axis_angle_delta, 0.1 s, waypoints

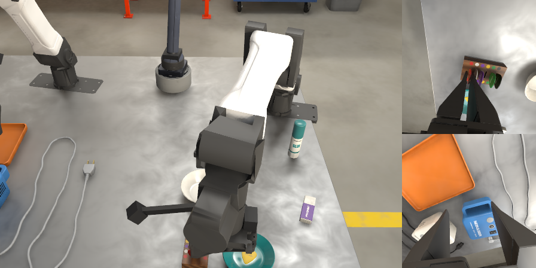R 398 -294 116, -1 0 -100, 2 100 0, 75. L 544 173 42, 1 -1 -100, -100 -9 -1, 7. Camera 893 245 618, -74 -14 -66, -19 98 1

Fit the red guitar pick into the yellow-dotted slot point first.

left position: 0.0 0.0 0.0; rotation: 0.15 0.99 0.06 0.1
